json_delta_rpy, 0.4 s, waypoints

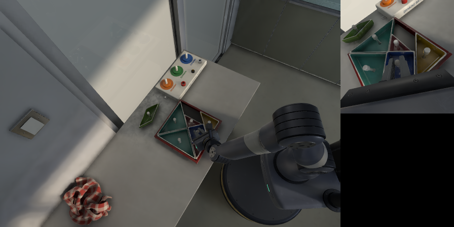R 468 -189 78, 31 -68 -66, -91 -42 1, 15. Base. Camera 515 139 1006, 8 -43 -90, -99 5 -11

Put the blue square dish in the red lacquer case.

{"arm": {"position": {"x": 0.0, "y": 0.4, "z": -9.5}, "grip": 0.00}, "base": {"forward": -0.2, "left": -0.2, "turn_left": 0.0}}
